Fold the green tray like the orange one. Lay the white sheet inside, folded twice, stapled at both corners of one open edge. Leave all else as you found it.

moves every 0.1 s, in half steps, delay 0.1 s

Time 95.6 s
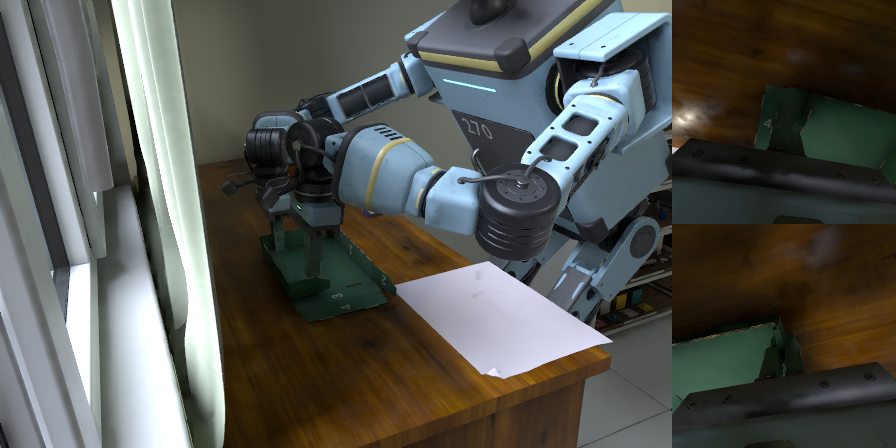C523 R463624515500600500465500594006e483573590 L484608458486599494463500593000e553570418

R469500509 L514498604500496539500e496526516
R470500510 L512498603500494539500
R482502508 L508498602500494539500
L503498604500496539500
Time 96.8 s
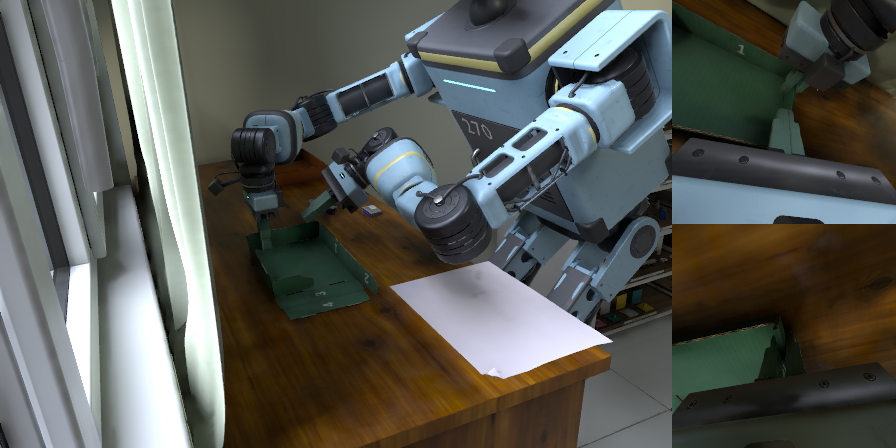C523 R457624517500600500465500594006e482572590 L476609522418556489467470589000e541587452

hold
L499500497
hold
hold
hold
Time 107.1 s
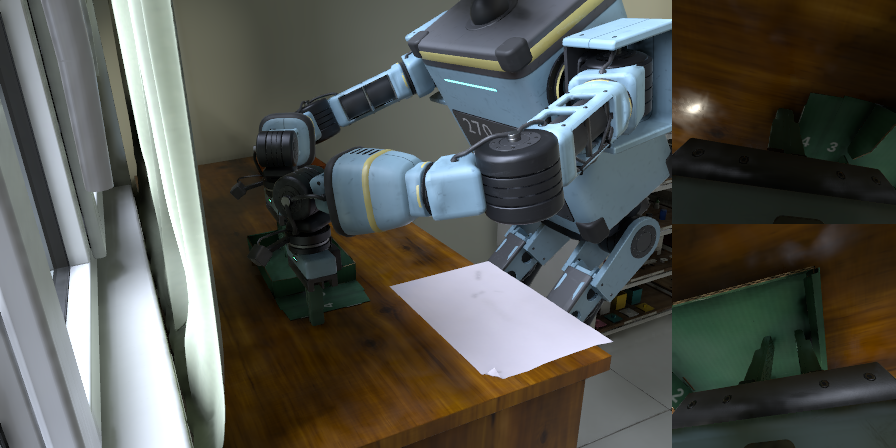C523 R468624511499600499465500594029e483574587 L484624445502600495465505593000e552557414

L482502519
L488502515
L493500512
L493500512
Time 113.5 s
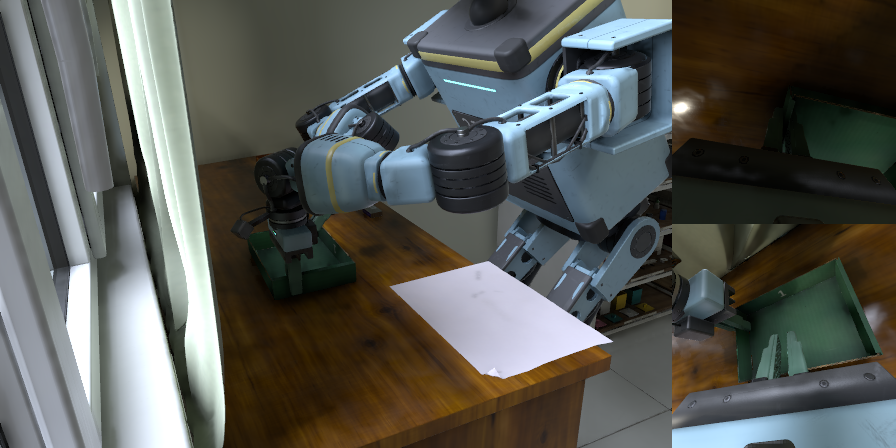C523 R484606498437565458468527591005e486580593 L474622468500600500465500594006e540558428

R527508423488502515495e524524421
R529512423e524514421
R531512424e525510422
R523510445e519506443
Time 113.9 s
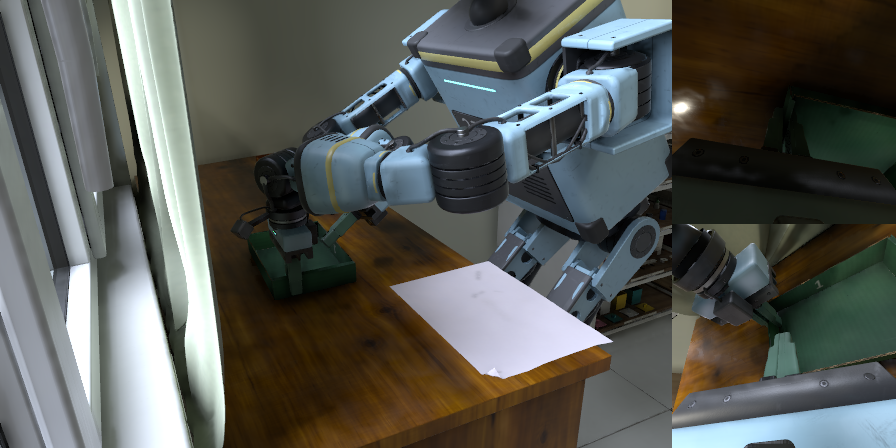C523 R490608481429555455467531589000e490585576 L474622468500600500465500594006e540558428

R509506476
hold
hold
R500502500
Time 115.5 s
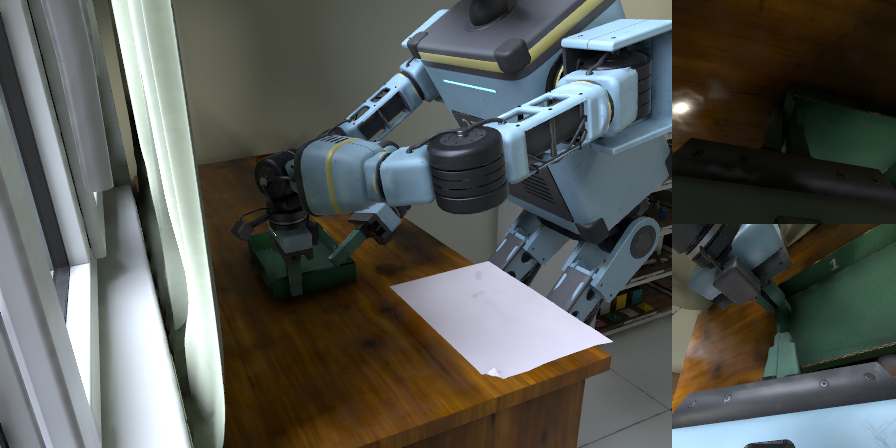C523 R493614476428552454466533588000e495589570 L474623468500600500465500594007e540558428

hold
hold
R502504505e496492499
R500488504e493486497 L498500499500500500508
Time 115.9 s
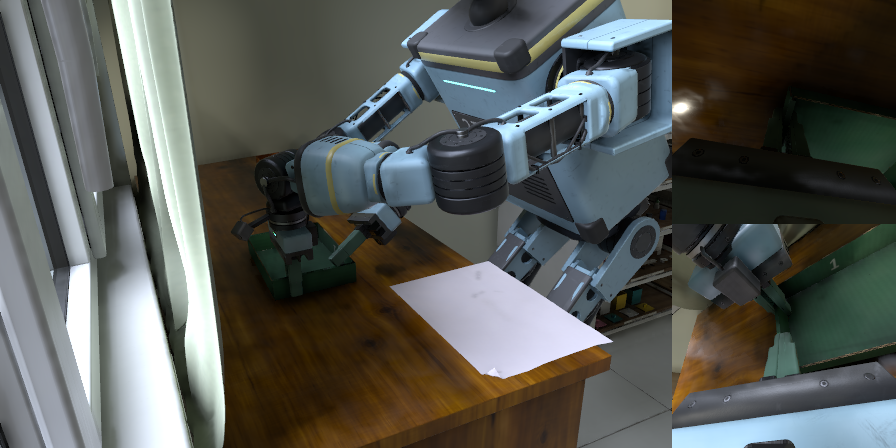C523 R493614476429552454466533588000e495589570 L474623468500600500465500594007e540558428

R499474504e491484495
R497466501 L500500500
R500478500
hold
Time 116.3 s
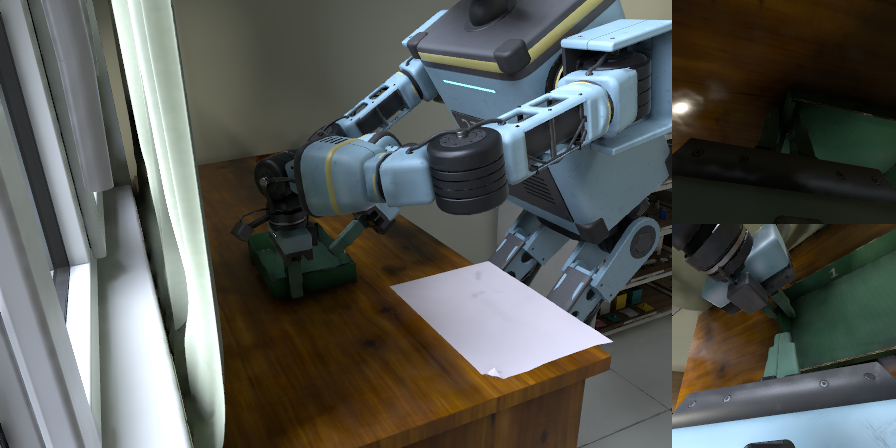C523 R493609477430555454467531589000e493586569 L474623468500600500465500594015e540558428

hold
hold
R480486531500500500513 L500500500500500500514
R461474562503500499526e471480566 L500496500
R454472577509498488500e466468579 L499476502
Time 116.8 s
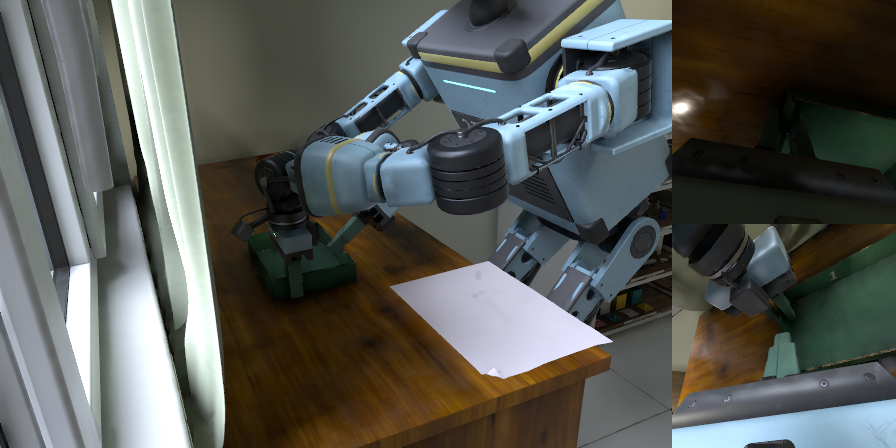C523 R491607479430555455467531589000e492586571 L474623468500600500465500594017e540558428

R456476575518496475524e472468575 L499454502
R462480573530492460500e478470564 L501446498
R468482573539490448513 L501446498
R469482576545490442500 L507446494
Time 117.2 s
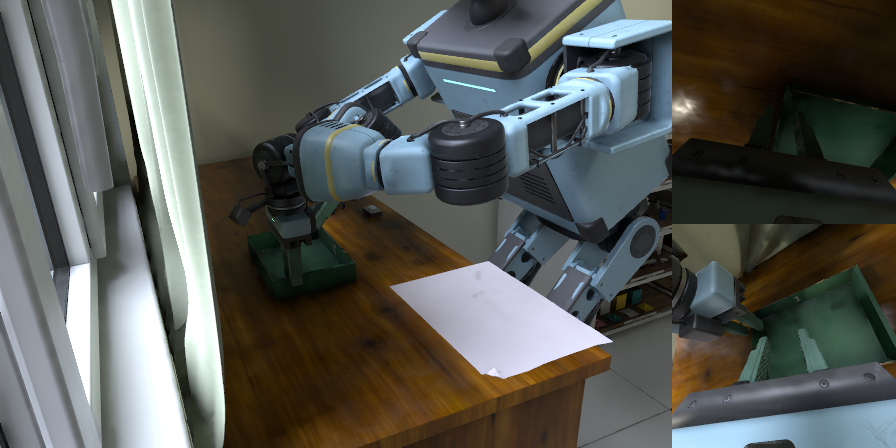C523 R482602495442571461469525592039e485579587 L474615468499600500465500594029e540554427

R469478580546490441514 L514444486e512466479
R471476583547488439500e478436519 L518444481
R473472582545488438500e475414514 L520444482
R483478556530492456500e483430511 L513462488
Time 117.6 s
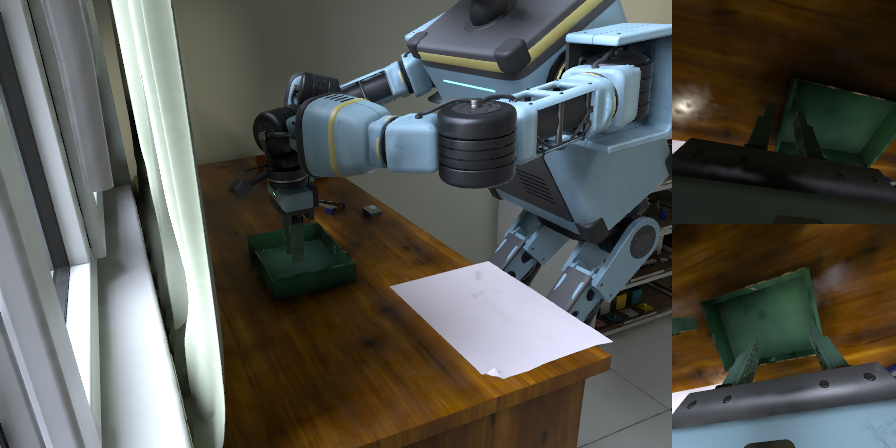C523 R475598512481597487468507594066e481568593 L476603466499600500465500594029e542548424

R496490522 L506486496
R500500504503500497500 L500498500
hold
hold
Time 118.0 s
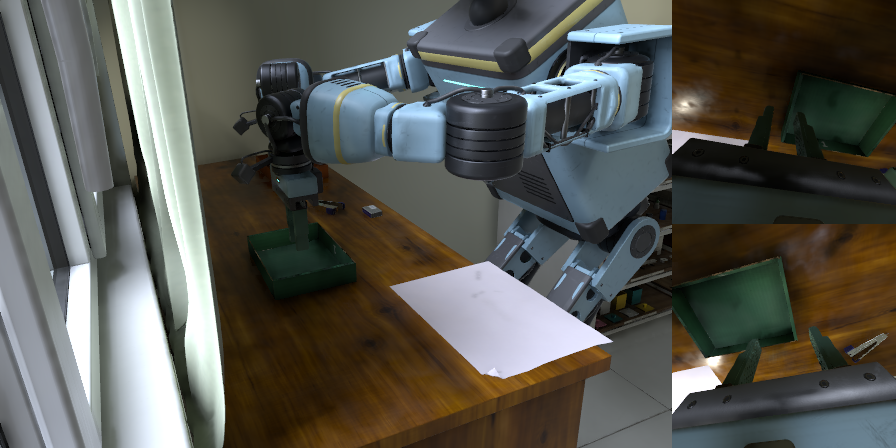C523 R473594520500600499465501594066e479559595 L478598464500600500465500594029e544545422

B494499497
B482498491
B467498484
B454497478
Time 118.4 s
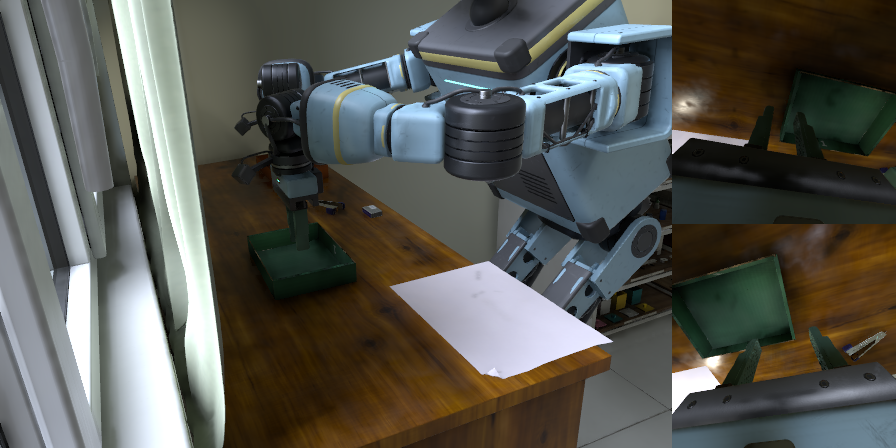C523 R474595522500600500466500594066e482559597 L479599467500600501466500594029e545545424

B445496474
B440496472
B440497471
B444497473
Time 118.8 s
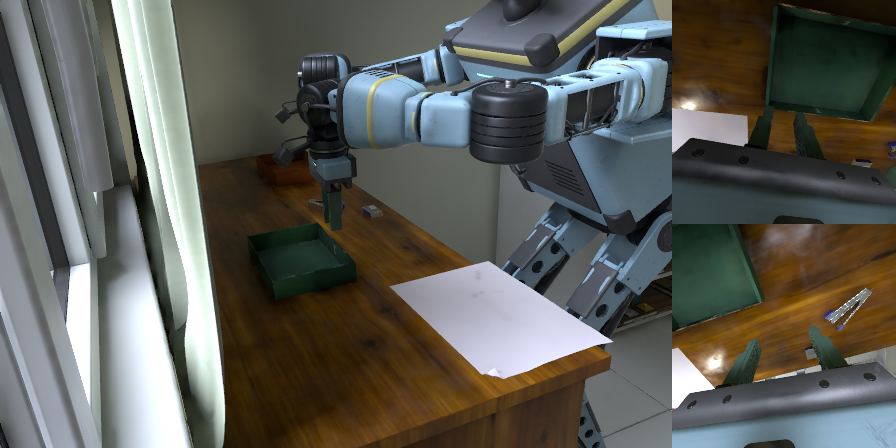C523 R494595541500600500473500596066e507559615 L495598486500600500473500596029e557545438

B453497477
B465497482
B479498489
hold
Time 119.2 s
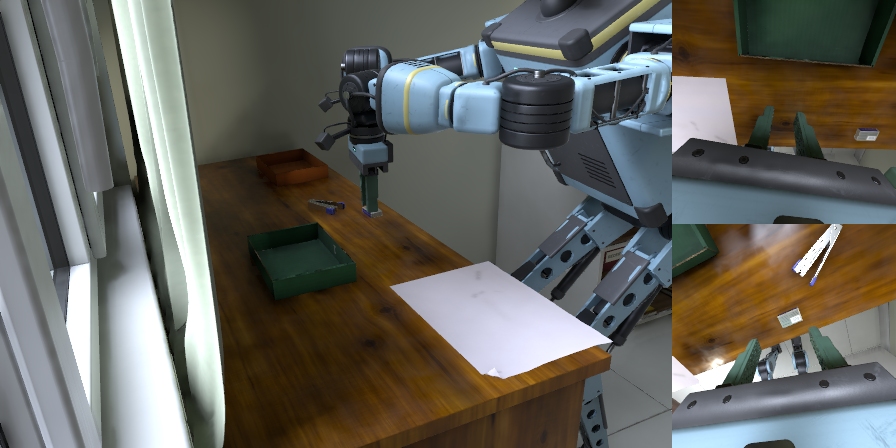C523 R514594558499600499480500598066e531559631 L511598502499600500480500598029e568545450

hold
hold
hold
hold
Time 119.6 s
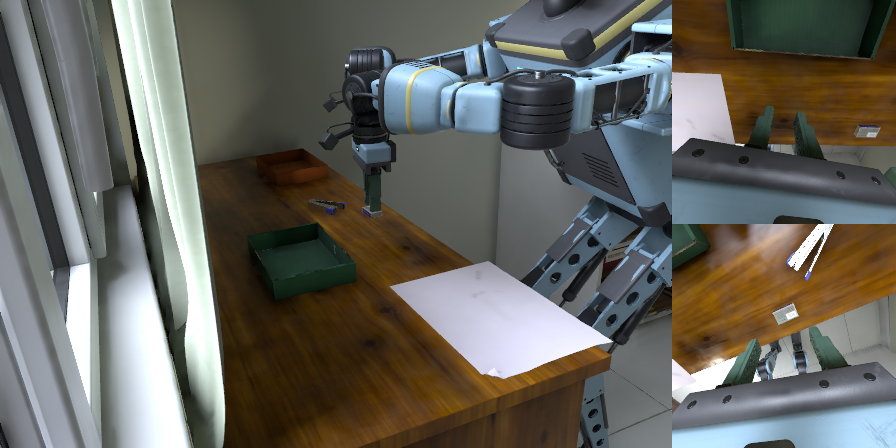C523 R515595559500600500481500598066e533559632 L511598503500600500480500598029e569545451

hold
hold
R479506509500464500500e498476512 L533496476
R460512521500428500500e499470519 L567492453
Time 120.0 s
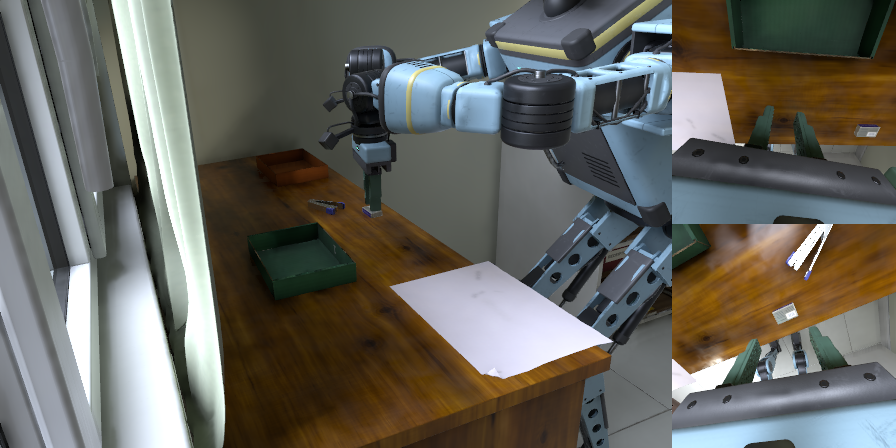C523 R515595559500600500481500598066e533559632 L511598503500600500480500598029e569545451

R450514526500412500500e502482518 L581490439
R450514524500412500500 L580492441
R450516526500412500500 L580492441
R450514526500410500500 L581490443
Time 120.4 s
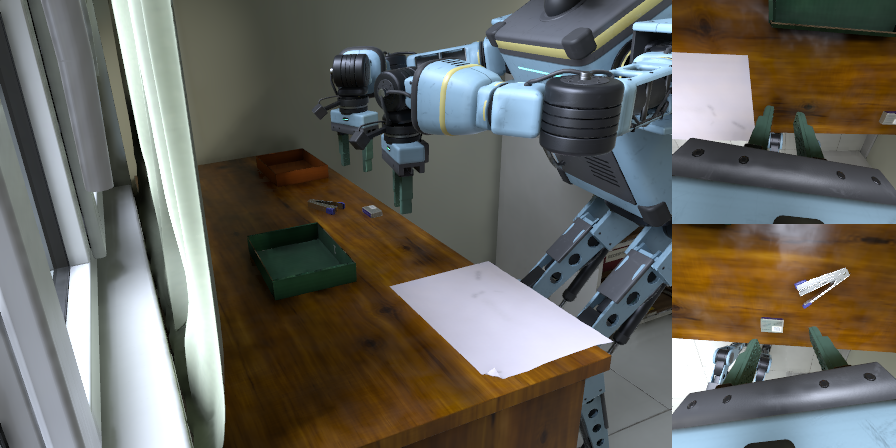C523 R505598564500600500430500572066e533555635 L527597492499600500481499598029e581545436

R451516526500410500500 L582492441
R450516524500412500500 L582492441
R450516524500412500500e498490499 L580492443
R452518525499410502500 L580492443e588488454
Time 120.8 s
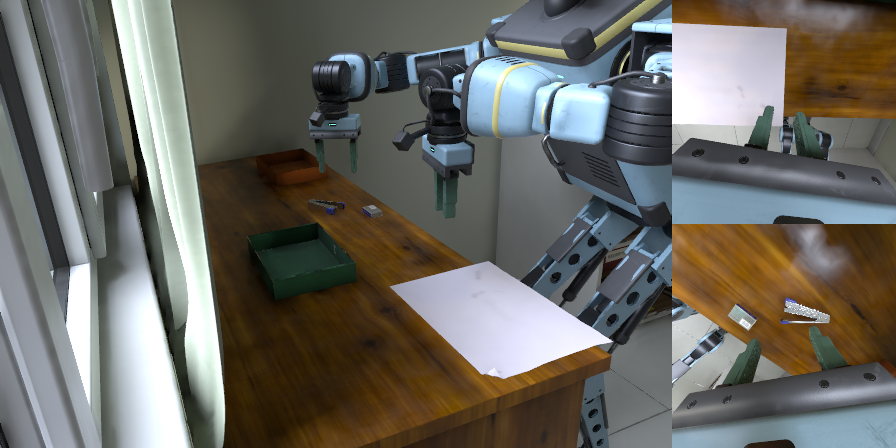C523 R495601569501600500401501514066e533555636 L544595480499600501480499598029e597545423

R452520525499410502500 L580492443498500499500
R453524523499412502500 L580490443
R455528522500412500500 L580492443
R460528521500418500500 L574492447
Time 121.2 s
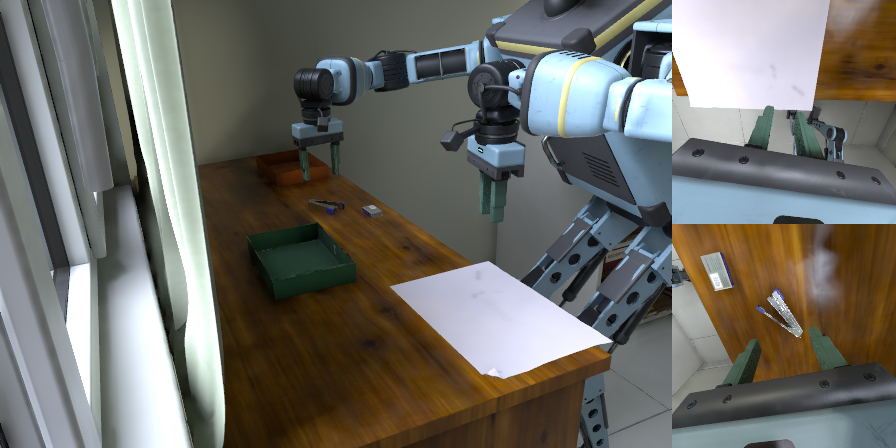C523 R484605574500600500413500451066e533554634 L561593468499600500481500598029e617543414

R475518514502448501500 L546496468
R492506505501480503500 L517498489
R497500501499496502500
hold
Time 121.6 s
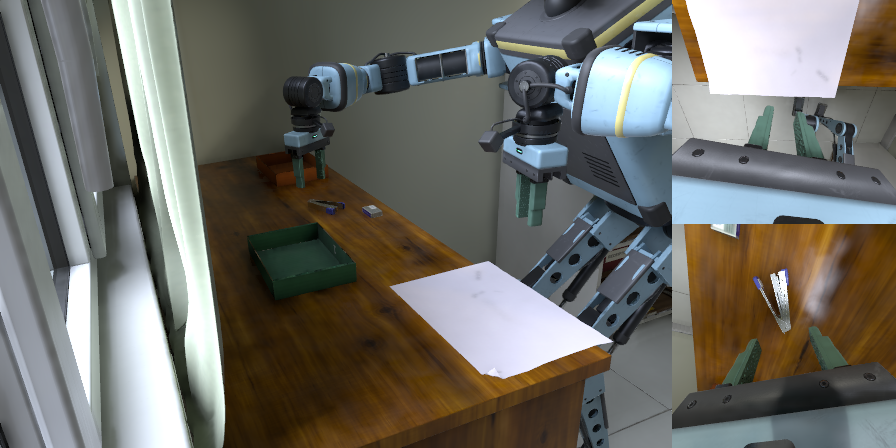C523 R479609577500600500438500421066e533555632 L571592460499600500480500598029e631543411

hold
R501500498
hold
hold
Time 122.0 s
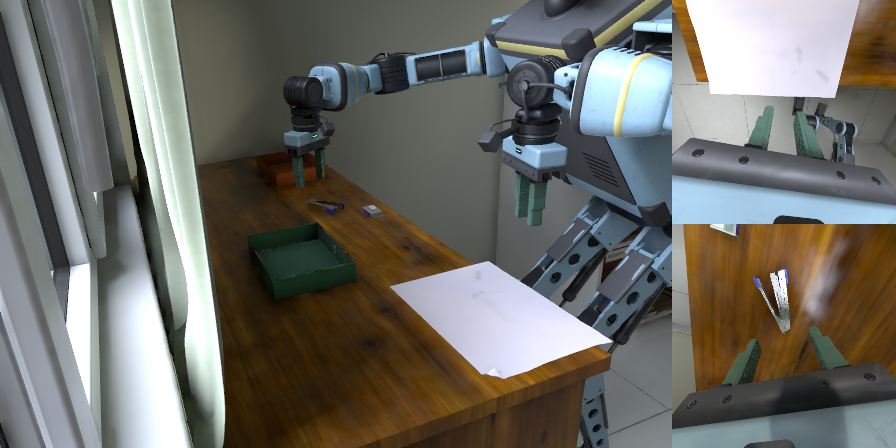C523 R479609577500600500438500421066e533555633 L571592460500600500480500598029e631543411

R499500497
hold
hold
hold
R498538499500494500479
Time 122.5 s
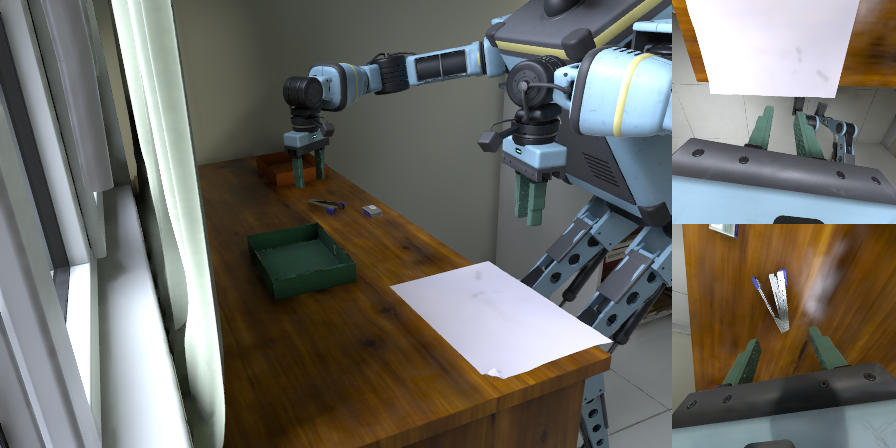C523 R478609577500600500438500421066e533555632 L571592460500600500480500598029e631543411

R497570497500490500500
R499566497501492498500
R498538499e500510494
R500526500
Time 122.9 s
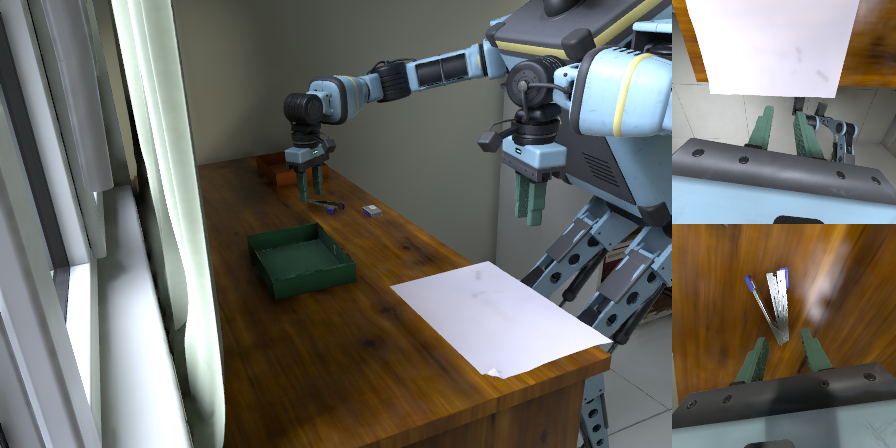C523 R478619576500600500442500418045e533560630 L571592460500600500480500598029e631543411

R500522500
hold
R500504500
hold
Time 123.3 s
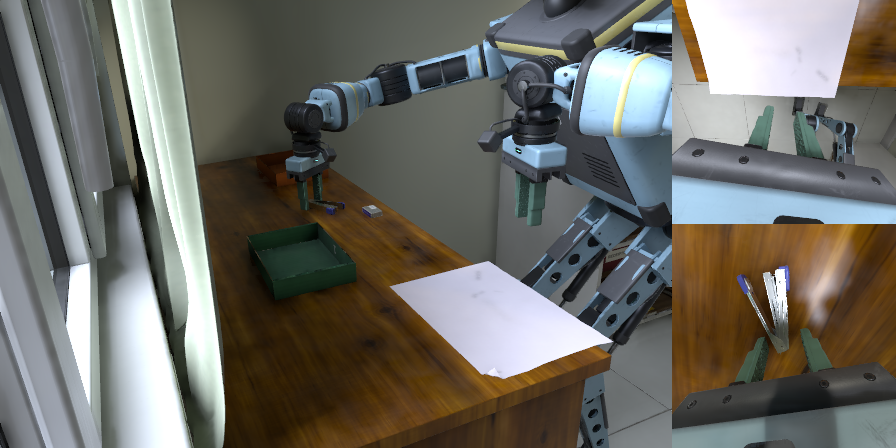C523 R478624576500600500443500418045e533561630 L571591460500600500480500598029e631543411

R500500500500500500481
hold
hold
hold
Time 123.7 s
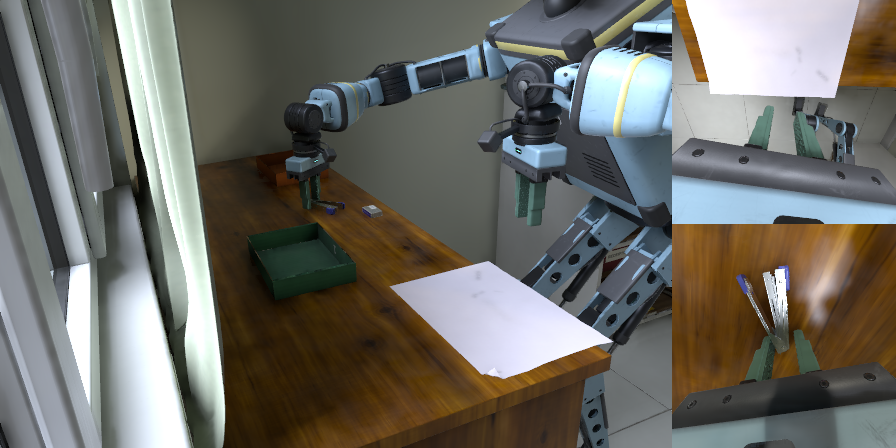C523 R478624576500600500443500418026e533561630 L571591460500600500480500598029e631543411

R500500500500500500484
hold
hold
hold
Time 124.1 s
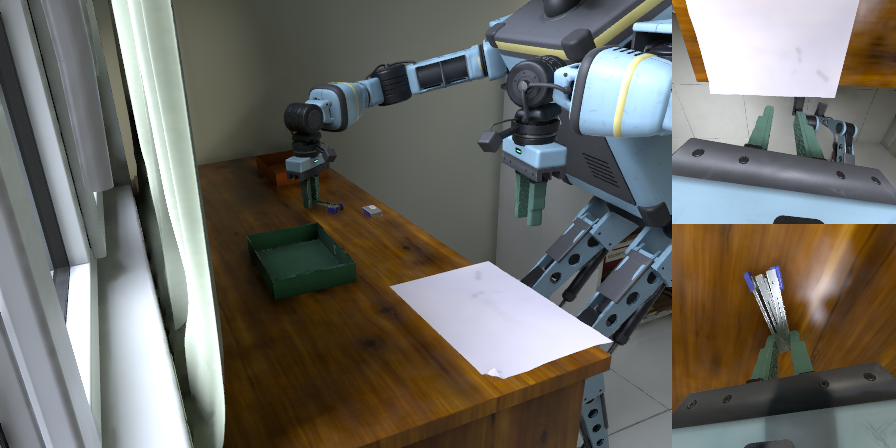C523 R478624576500600500443500418018e533561630 L571592460500600500480500598029e631543411

R500480500
R500446500
R500418500
R500412500
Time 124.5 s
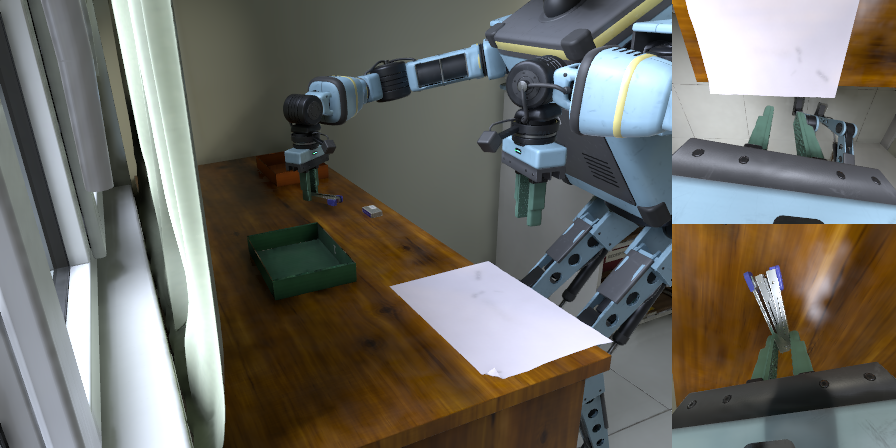C523 R478617576500600500443500418018e533559631 L571592460500600500480500598029e631543411

R500432500
R500466500500500500500
hold
hold
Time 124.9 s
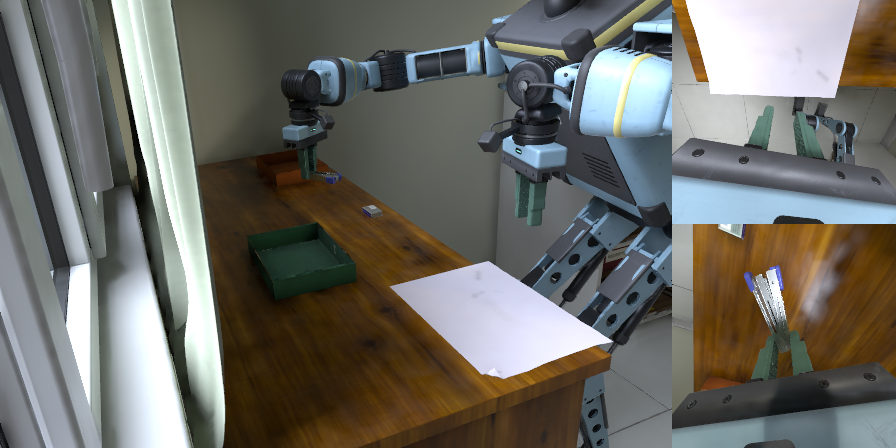C523 R478605576500600500443500418018e532553631 L571592460500600500480500598029e631543411

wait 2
R523500472500536500500e500498496
R549500444500572500500e498502489
R560500431502586501500
R560502431500588500500
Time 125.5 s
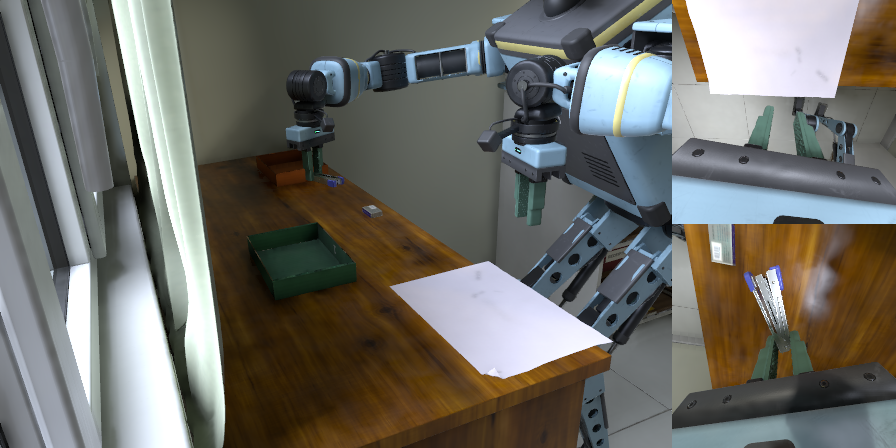C523 R483605571500600500424500435018e532553631 L571591460500600500480500598029e631543411

R559500430500590500500
R559500430500592500500
R561500429500594500500e498508461
R561500429498594499500
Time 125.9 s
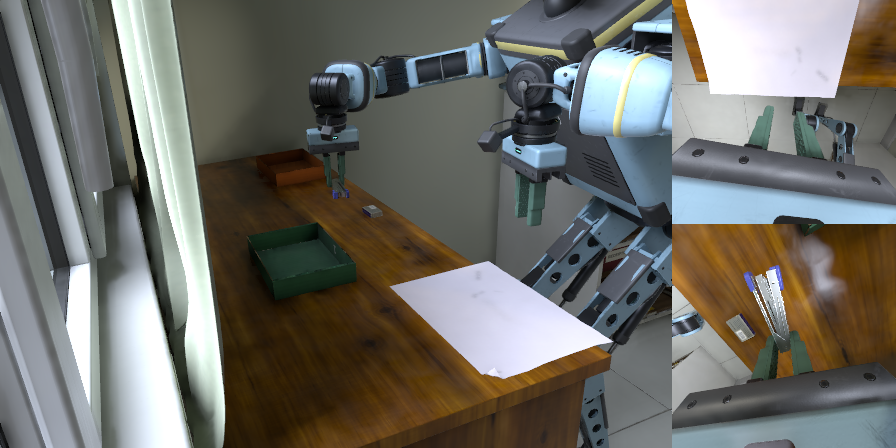C523 R496605556499600500400499495018e532557624 L571591460500600500480500598029e631543411

R561498429498594499500
R561500429500592500500
R560500427500594500500
R563500425500596500500e508512441
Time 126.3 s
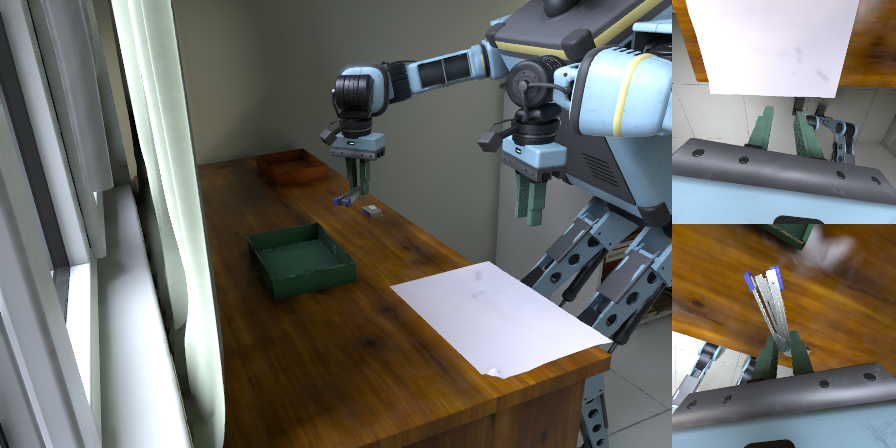C523 R509605541500600500420500560018e532559614 L571591460500600500480500598029e631543411

R562508427498588499500e510512440
R557526434498566499500
R545548449500542500500
R524574471500520500500
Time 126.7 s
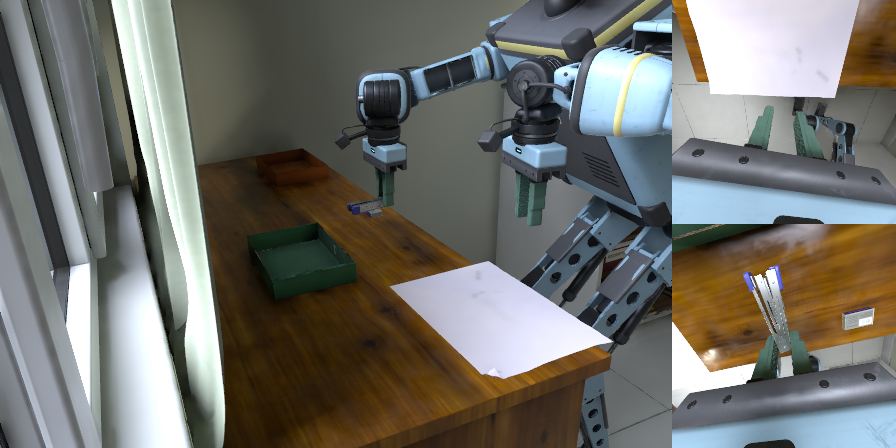C523 R522607525500600500469500595018e534563601 L571591460500600500480500598029e631543411

R508580490
R500556500
R499528502
R500516500
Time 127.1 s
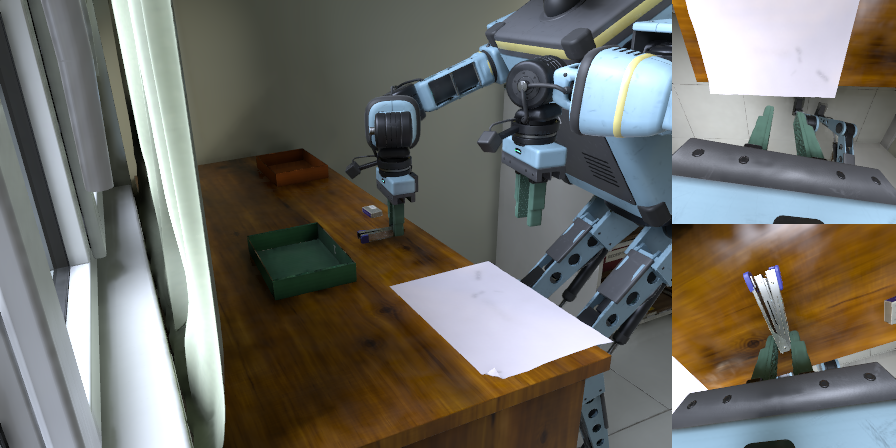C523 R525622521501600500477500597018e537571598 L571592460500600500480500598029e631543411

R500514500
hold
hold
hold
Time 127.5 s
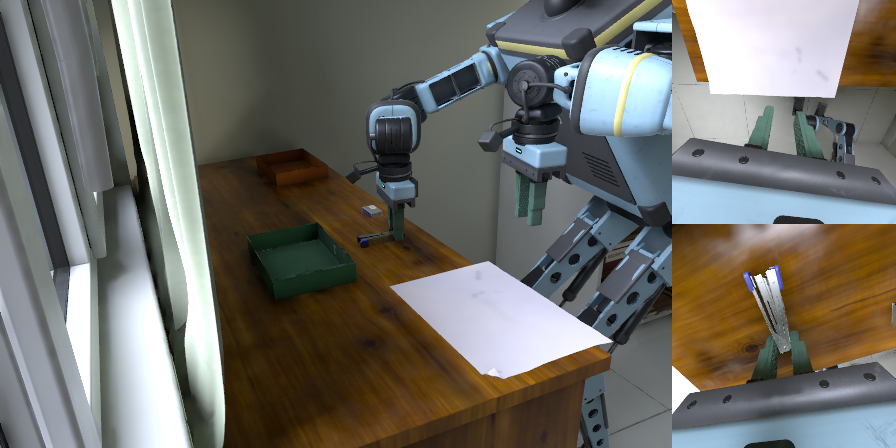C523 R525624521500600500477500597018e538572598 L571591460500600500480500598029e631543411

hold
R499502502500500500523
hold
hold
R500502500
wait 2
R500496500
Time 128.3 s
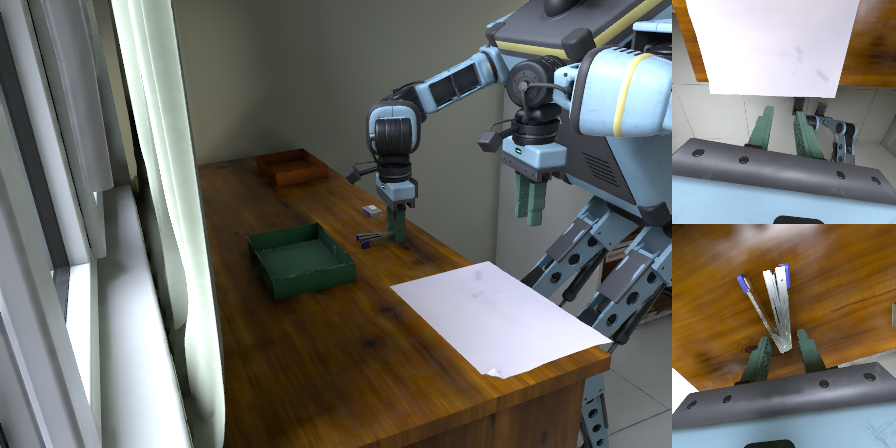C523 R525624521500600500477500597041e538572598 L571592460500600500480500598029e631543411

R500476500
R500452500 L495502507500502500503
R500442500e488466498 L479506537500516500500
R498444506498500499497 L460512571502530501503
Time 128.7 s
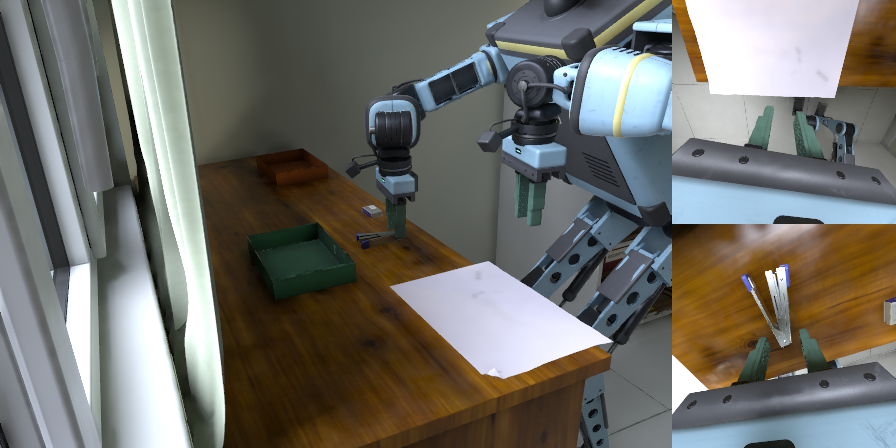C523 R525619521500600500477500597041e537570598 L571592461500600500481500598031e630543411

R488458536485498494500 L447514589504536501500
R476472568472494489500 L446514591504536501503e395502535
R471482587464494487500 L448514592502536501500
R472484590463494486500 L448514592501536503503
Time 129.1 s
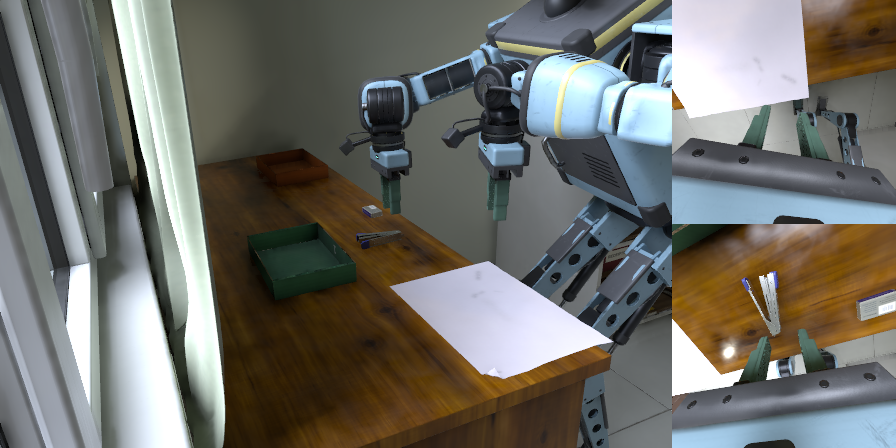C523 R523610528504599489475511596038e534568610 L561595478500600502505498600037e610544416

R473488588463492486500 L448514592503538503500
R474492586464492487496 L449514590503538503500
R476496587464494488500e540518609 L449514590503536503500e420506564
R475496589462494488495 L449514590503536503505e427504569
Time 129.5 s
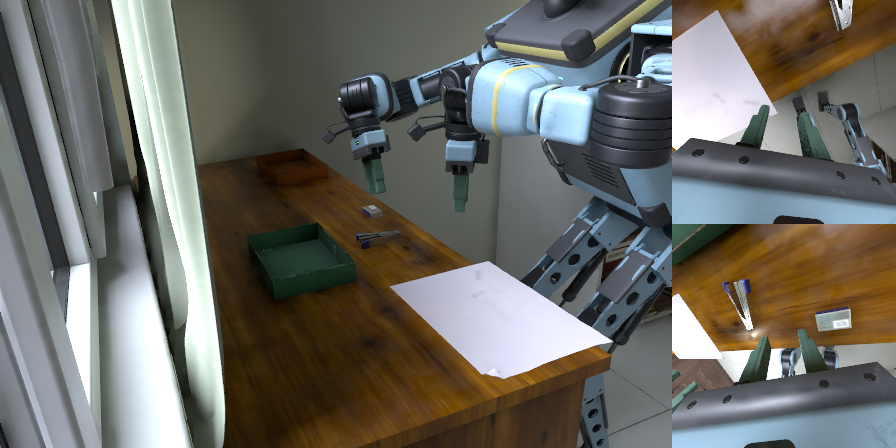C523 R517607548515592463473539588037e539574637 L550597497499600503533497595040e589546428

R474496591462494488500 L447514589503536503500e432506573
R474502586462494488500 L449516590503536503503e437510577
R480524569463494490500 L449514590503538503500e442508581
R486542548465494491500 L447514589502538505503
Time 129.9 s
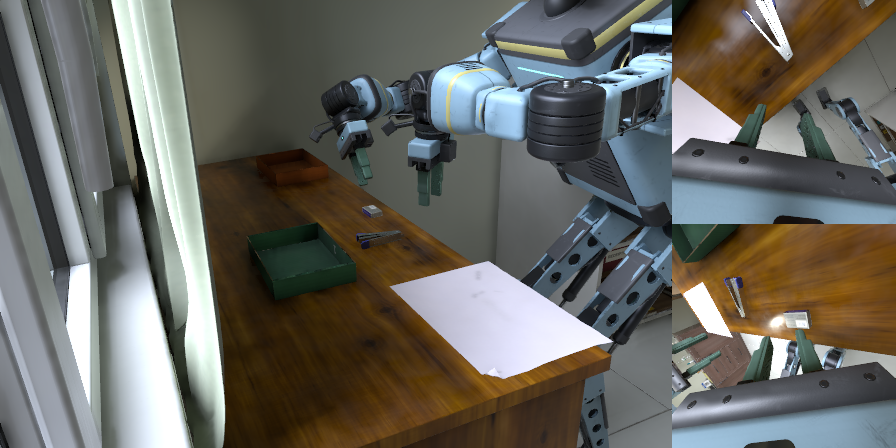C523 R511606567524576440474564572032e549577657 L539601517498600506557496582048e574548444

R493534525479498494500 L447518589502536505500
R497514507492500499500 L449522590502536505503
L450524588502536505500
L450526588502536505500
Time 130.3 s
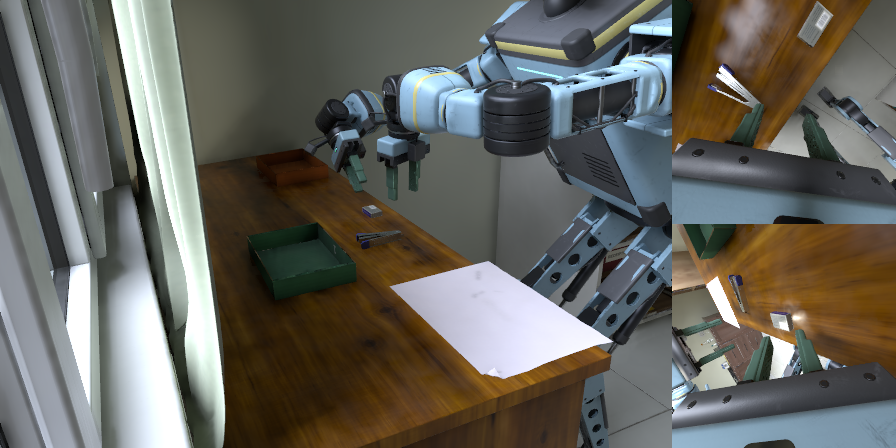C523 R509612573529564429476577559032e554582661 L528605536498600507577497563054e564550462

L450526588502536505500e476508596
L454526583502534505500e482504592
L470516551500522504500e492506559
L489506517501508503503e499506519
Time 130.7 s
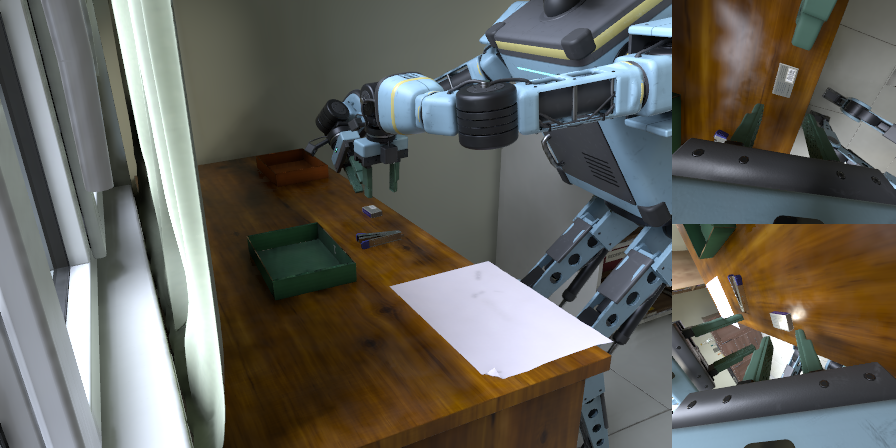C523 R509613573528564429476577560032e554582661 L518610555497600509591499541054e559552483

Le498496499
hold
hold
hold
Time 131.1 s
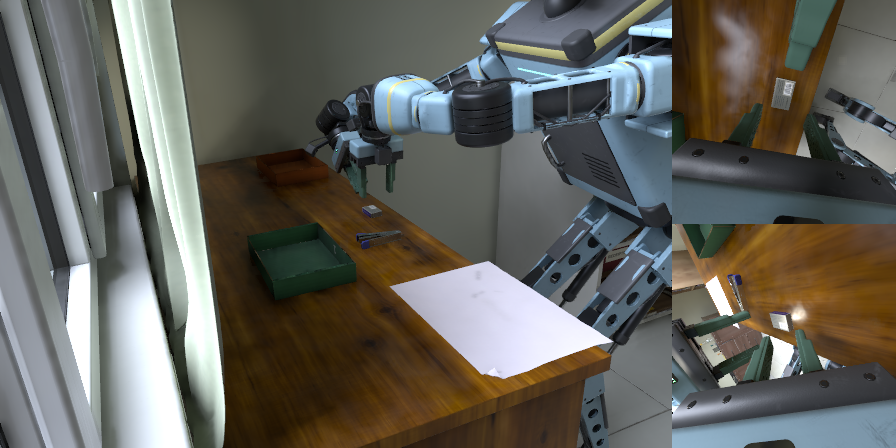C523 R509613573529564429476577560032e554582661 L516611557496599510593500537057e559553485

hold
R511518470501502498500 L493536502500500500494
R519534445 L488570504
R515536454500502500500 L492574503
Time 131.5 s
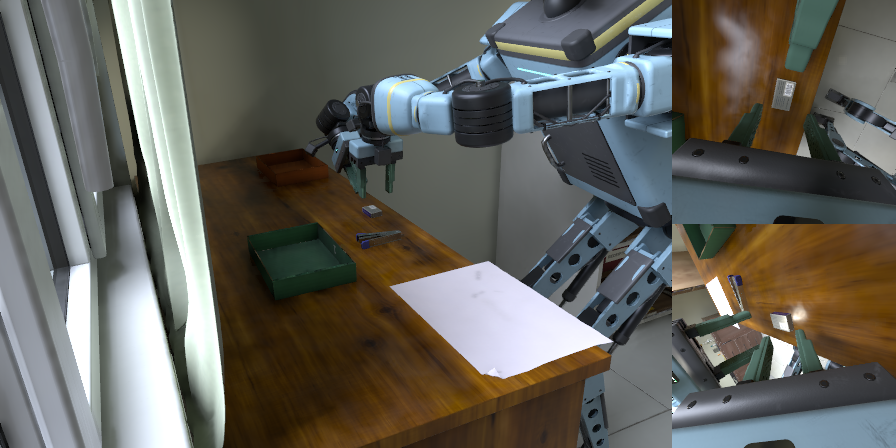C523 R510614571528564429476577560032e554583660 L516613557496599510593500538056e559554486

R504522484 L497552501
R503518499 L502526501
R502516501 L500508500
hold
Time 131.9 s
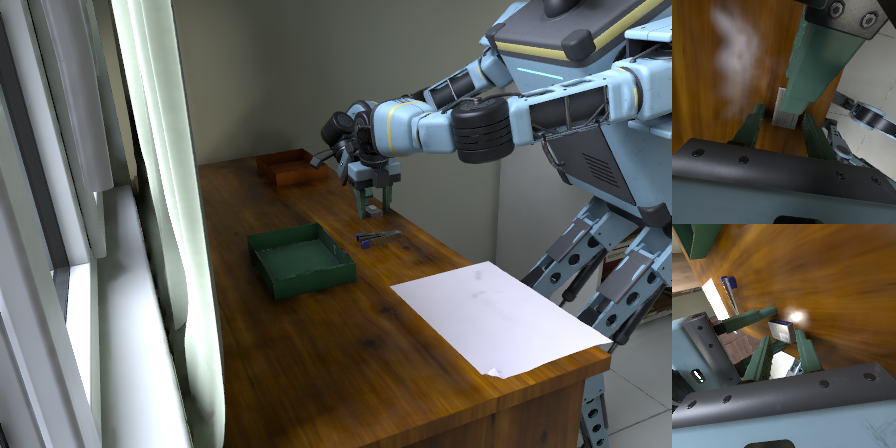C523 R512620565528564429477577560032e554586657 L515624558496599510593500537051e560560488

R498510499
hold
hold
L500502500501500498485
L500498500501500498477
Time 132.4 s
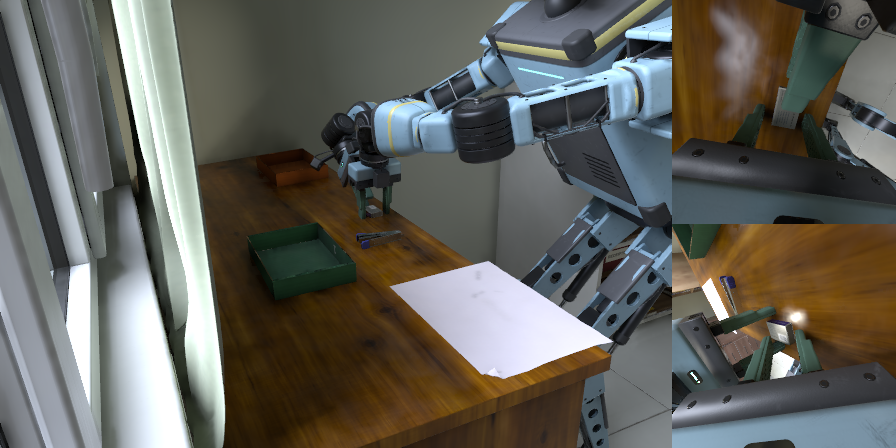C523 R512620565528564428477577560031e554586657 L515624558495599510593501537050e560560488

L501498503
hold
hold
L498500499500500500497
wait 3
R500504494 L500498500
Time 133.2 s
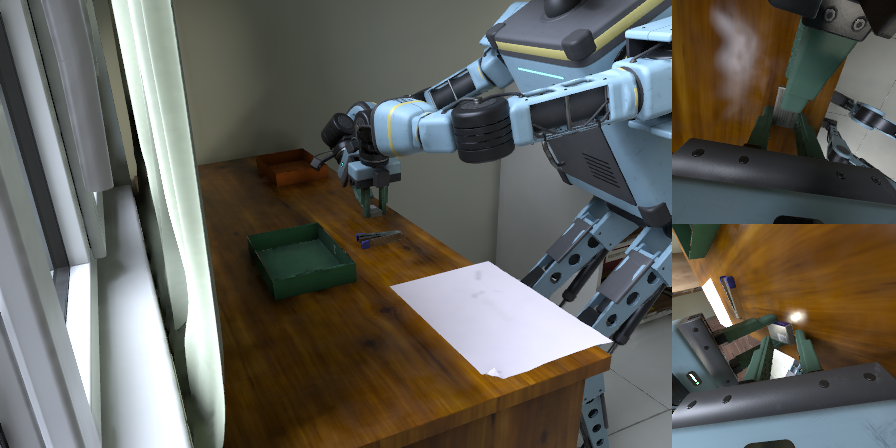C523 R512620565528564428477577560031e554586657 L515624558496599510593500537029e559560488

R502502490
R506500485 L498498499
R506500483
R506500485
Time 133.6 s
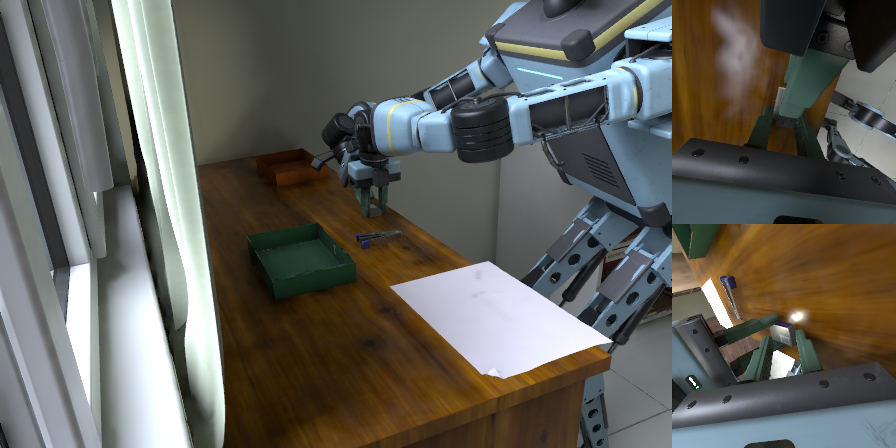C523 R513620563528564429477576560032e554587656 L514624558496599510593500537029e559560488

R505500487
hold
R500500500
R494496517
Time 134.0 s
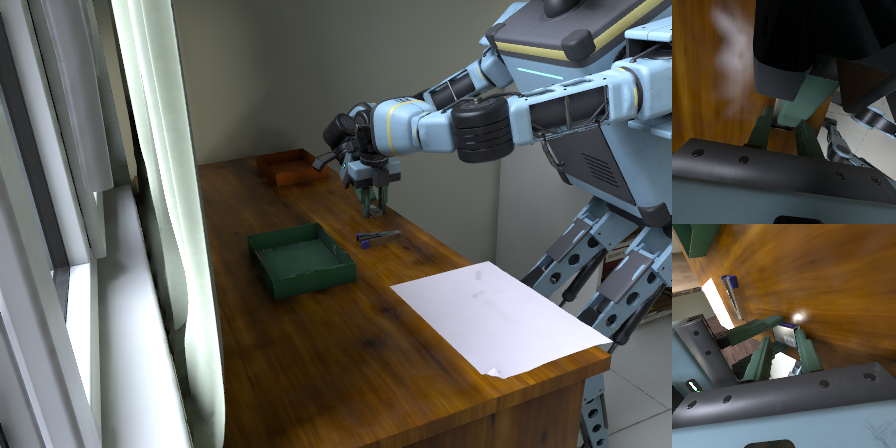C523 R514620562528565429477576560032e554587655 L515624557496599509593500537029e559560488

R488492532500504494503
R489494528508526467500
R494500515518550436503e497488507
R497502507524560419500
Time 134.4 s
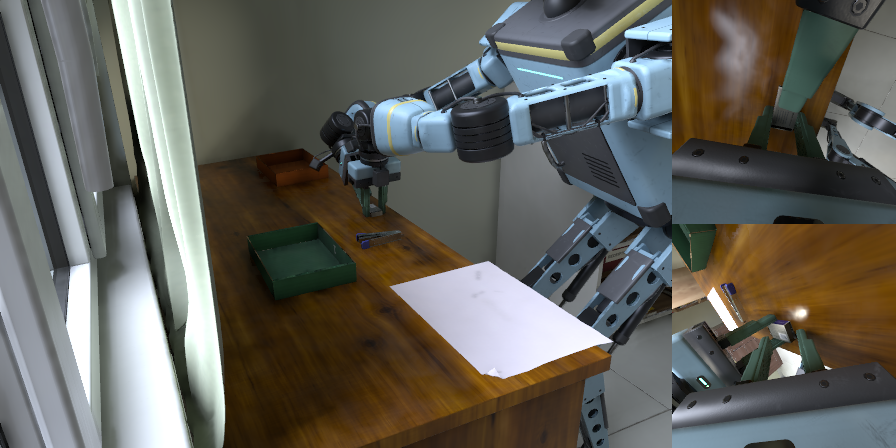C523 R512619566529563428498576565038e554586657 L515623558496599510593500537029e559560488

R498502506525562417505
R500502506525562417500
R500504506523564417504
R496504505523564417500
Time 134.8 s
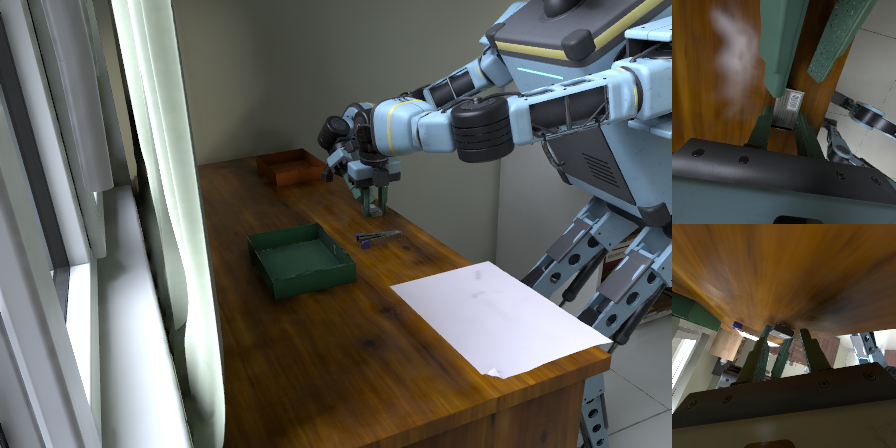C523 R512619568532557425566543561047e554584658 L515623558496599510593500537029e559560488

R497504503523558423500e502490511
R500504494514536452500
R506504483505514482500
R509508476
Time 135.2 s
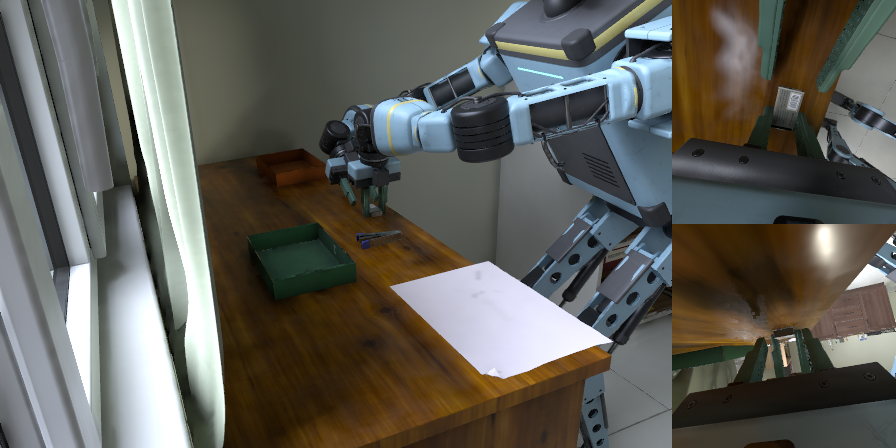C523 R511620567531553421593500536047e554583660 L515623558496599510593500537029e559560488

R509508476
R509508476
R509506478500500500489
R505504487
